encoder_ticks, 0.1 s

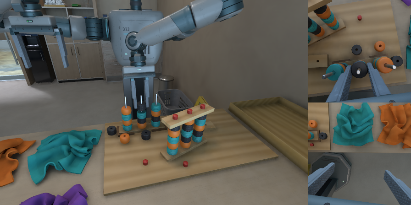R joints 104 68 -77 126 -70 107 -118, 434 -358 312, 0 0 -100, 0 -100 0, 128. L joints 108 12 -111 125 -100 74 -58, 485 1 143, 27 4 -96, 14 -99 0, 39. Torso joints 693. Base. Camera 1102 -14 495, -87 10 -48, 11 99 2
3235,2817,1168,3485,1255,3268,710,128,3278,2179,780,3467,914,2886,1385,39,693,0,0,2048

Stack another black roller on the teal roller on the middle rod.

3235,2818,1168,3485,1256,3268,710,128,3262,2175,769,3468,890,2883,1397,29,693,0,0,2048
